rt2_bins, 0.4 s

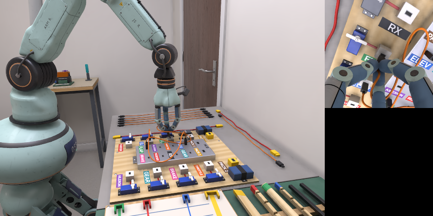R 427 -144 62, 0 0 -100, -5 -100 0, 2, tips 0 -9 148, 7 4 147, -8 4 148. Base. Camera 302 -831 367, 15 94 -31, 98 -17 -4

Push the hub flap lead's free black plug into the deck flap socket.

0 130 126 128 128 128 131 255 128 128 128 127 128 127 129 128 126 128 128 128
